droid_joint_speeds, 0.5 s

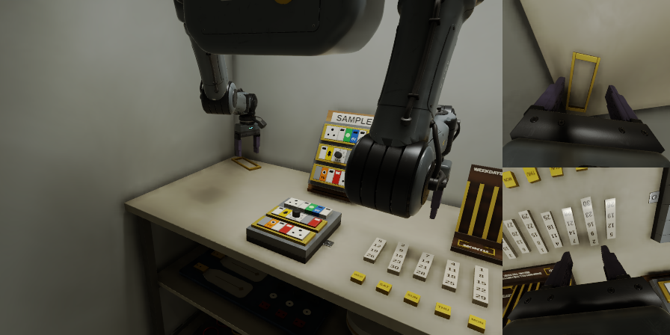R joints -34 -1 1 129 -9 -95 7, 241 -240 133, 0 -1 -100, 0 100 -1, 55. L joints 24 12 22 57 -11 -84 54, 525 466 68, 0 0 -100, -93 37 0, 77. Torso joints 595. Base. Camera -553 -328 500, 76 55 -35, 58 -81 -1

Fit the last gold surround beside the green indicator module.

[0.00, 0.00, 0.00, 0.00, 0.00, 0.00, 0.00, 0.42, 0.29, 0.15, -0.10, -0.66, 0.05, 0.35, -0.10, 0.18, 0.000, 0.000, 0.000, 0.000]
